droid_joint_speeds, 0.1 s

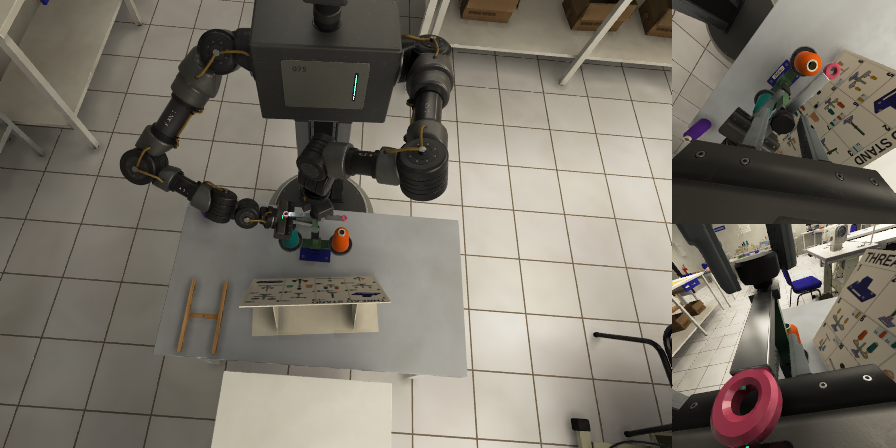R joints 42 43 -85 112 -13 7 -138, 378 -18 232, 5 96 -27, 100 -5 0, 15. L joints 102 -4 -104 114 -71 5 145, 378 -14 325, 0 -1 -100, 88 47 0, 39. Torso joints 843. Base. Camera 871 -4 1388, -40 4 -92, -1 100 5

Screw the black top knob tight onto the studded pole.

[0.00, 0.00, 0.00, 0.00, 0.00, 0.00, 0.00, 1.00, 0.00, -0.01, 0.00, -0.01, 0.00, 0.00, 0.01, 0.75, 0.000, 0.000, 0.000, 0.00]
